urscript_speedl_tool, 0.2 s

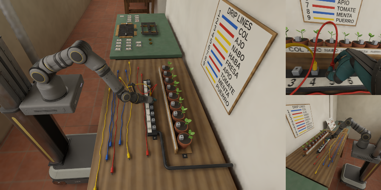R 51 751 722, 30 74 60, 93 -9 -36, 6, tips 18 26 90, 15 52 92, 5 38 53. Base. Camera 1613, 0 70 71, 100 0 0

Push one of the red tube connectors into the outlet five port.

speedl(in_tool([0.039, -0.015, -0.146, 0.04, -0.01, -0.03]), a=5)
rq_move(215)
set_thumb([-0.011, -0.013, 0.004])
set_index([-0.005, 0.027, 0.002])
set_middle([0.000, -0.004, 0.024])
set_base([0.000, 0.000, 0.00])
